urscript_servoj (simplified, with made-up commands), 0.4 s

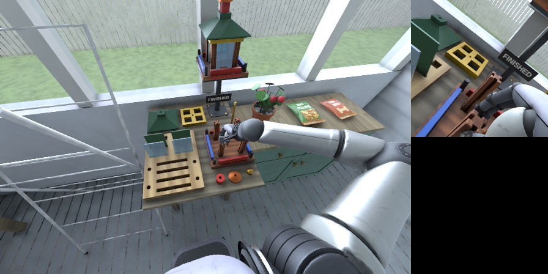R joints 120 75 48 124 -122 -45 74, 479 -195 934, 3 25 -97, 99 -12 0, 13, tips 14 27 103, 19 53 105, 6 53 104, -9 36 47. Torso joints 773. Base. Head -15 51. Camera 123 -22 1440, 61 -17 -78, -27 -96 0
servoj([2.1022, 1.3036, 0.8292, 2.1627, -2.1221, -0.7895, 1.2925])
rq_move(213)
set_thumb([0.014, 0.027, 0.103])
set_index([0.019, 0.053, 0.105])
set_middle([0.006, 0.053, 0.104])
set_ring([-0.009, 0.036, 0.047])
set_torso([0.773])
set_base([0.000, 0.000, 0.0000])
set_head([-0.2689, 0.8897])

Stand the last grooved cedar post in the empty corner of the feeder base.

servoj([2.1017, 1.3018, 0.8278, 2.1626, -2.1223, -0.7896, 1.2934])
rq_move(165)
set_thumb([0.013, 0.017, 0.105])
set_index([0.020, 0.062, 0.106])
set_middle([0.006, 0.062, 0.105])
set_ring([-0.008, 0.034, 0.053])
set_base([0.000, 0.000, -0.0001])
